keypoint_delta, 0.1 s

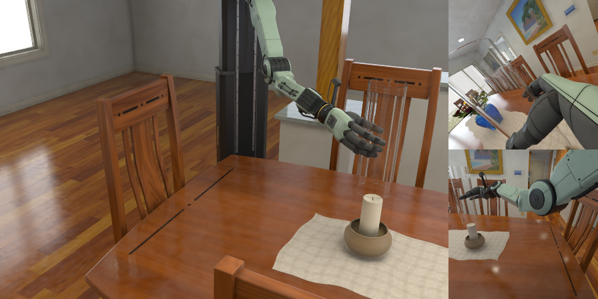R 456 519 1280, 91 31 -27, -29 0 -96, 100, tips 19 -6 148, 26 113 150, 5 113 150, -17 112 146. Camera 924, 0 40 92, 100 1 0

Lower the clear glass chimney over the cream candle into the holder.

R499499501497500486505500514t503528502i501484501m501491500r501493500
